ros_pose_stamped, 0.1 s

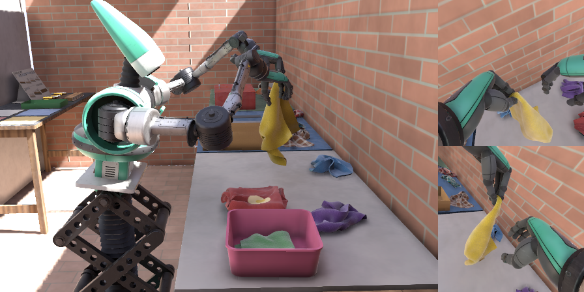R 551 93 349, 17 31 -93, 81 50 31, 44, tips 15 17 124, 21 75 125, 4 76 125, -13 76 122, -28 75 110. L 570 209 400, 21 -32 -93, -97 4 -24, 0, tips 16 -41 125, 22 -52 126, 3 -48 124, -12 -47 122, -28 -49 110. Base. Camera 349 -1437 600, 0 96 -27, 100 0 -2
right_pose: {position: {x: 0.5514, y: 0.0935, z: 0.3487}, orientation: {x: -0.467, y: -0.866, z: -0.182, w: 0.000}}
right_gripper: {position: 0.0439}
right_thumb: {thumb_x: 0.0150, thumb_y: 0.0169, thumb_z: 0.1243}
right_index: {index_x: 0.0208, index_y: 0.0752, index_z: 0.1254}
right_middle: {middle_x: 0.0039, middle_y: 0.0763, middle_z: 0.1254}
right_ring: {ring_x: -0.0128, ring_y: 0.0756, ring_z: 0.1220}
right_little: {little_x: -0.0283, little_y: 0.0749, little_z: 0.1098}
left_pose: {position: {x: 0.5696, y: 0.2087, z: 0.4002}, orientation: {x: 0.665, y: -0.721, z: 0.191, w: 0.030}}
left_gripper: {position: 0.0000}
left_thumb: {thumb_x: 0.0162, thumb_y: -0.0408, thumb_z: 0.1248}
left_index: {index_x: 0.0217, index_y: -0.0524, index_z: 0.1263}
left_middle: {middle_x: 0.0029, middle_y: -0.0477, middle_z: 0.1241}
left_ring: {ring_x: -0.0125, ring_y: -0.0468, ring_z: 0.1218}
left_little: {little_x: -0.0280, little_y: -0.0489, little_z: 0.1097}
base: {forward: 0.0000, left: 0.0000, turn_left: 0.000}

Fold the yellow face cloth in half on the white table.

right_pose: {position: {x: 0.5512, y: 0.0928, z: 0.3513}, orientation: {x: -0.465, y: -0.866, z: -0.184, w: 0.005}}
right_gripper: {position: 0.0467}
right_thumb: {thumb_x: 0.0151, thumb_y: 0.0156, thumb_z: 0.1246}
right_index: {index_x: 0.0211, index_y: 0.0781, index_z: 0.1258}
right_middle: {middle_x: 0.0043, middle_y: 0.0773, middle_z: 0.1257}
right_ring: {ring_x: -0.0121, ring_y: 0.0776, ring_z: 0.1218}
right_little: {little_x: -0.0276, little_y: 0.0797, little_z: 0.1091}
left_pose: {position: {x: 0.5695, y: 0.2080, z: 0.3997}, orientation: {x: 0.665, y: -0.722, z: 0.191, w: 0.031}}
left_thumb: {thumb_x: 0.0200, thumb_y: -0.0791, thumb_z: 0.1034}
left_index: {index_x: 0.0183, index_y: -0.0271, index_z: 0.1141}
left_middle: {middle_x: 0.0049, middle_y: -0.0400, middle_z: 0.1193}
left_ring: {ring_x: -0.0124, ring_y: -0.0473, ring_z: 0.1217}
left_little: {little_x: -0.0280, little_y: -0.0488, little_z: 0.1097}
